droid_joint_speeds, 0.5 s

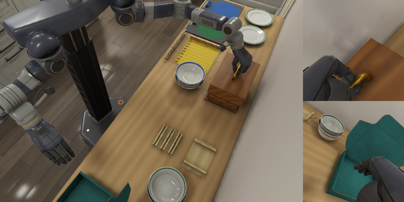R joints 90 75 -46 112 81 -100 12, 377 -400 1128, 0 0 -100, 100 0 0, 96, tips 15 -12 123, 21 106 124, 4 106 125, -13 107 122, -28 104 102. L joints 54 84 -73 57 75 -64 0, 646 424 1023, -2 0 -100, -100 1 2, 0, tips 17 -43 123, 21 -52 125, 7 -45 122, -12 -46 121, -27 -50 109. Torso joints 590. Base. Camera 812 -398 1877, -36 40 -84, 74 67 0

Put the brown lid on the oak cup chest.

[0.00, 0.00, 0.00, 0.00, 0.00, 0.00, 0.00, 0.00, 0.000, 0.000, 0.000, 0.000, 0.000, 0.000, 0.000, 0.000, 0.000, 0.000, 0.000, 0.000, 0.000, 0.000, 0.000, 0.01, -0.10, -0.03, 0.01, -0.06, 0.08, -0.01, 1.00, 0.000, 0.000, 0.000, 0.000, 0.000, 0.000, 0.000, 0.000, 0.000, 0.000, 0.000, 0.000, 0.000, 0.000, 0.000, 0.000, 0.000, 0.000, 0.000]
